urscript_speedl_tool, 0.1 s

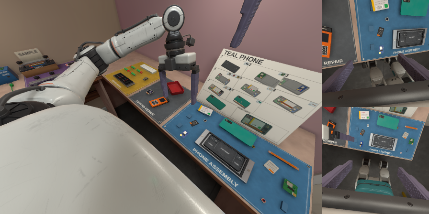R 182 53 162, 0 100 0, 73 0 -69, 128. L 74 302 341, 14 95 -27, 74 -28 -61, 128. Base. Head 43 47. Camera 474, 0 73 69, 100 0 0

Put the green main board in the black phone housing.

speedl(in_tool([0.000, 0.000, 0.000, 0.00, 0.00, 0.00]), a=5) # right
rq_move(0) # right
speedl(in_tool([0.074, 0.037, 0.035, 0.50, 0.17, 0.19]), a=5) # left
rq_move(0) # left
set_base([0.000, 0.000, 0.00])
set_head([0.00, 0.00])
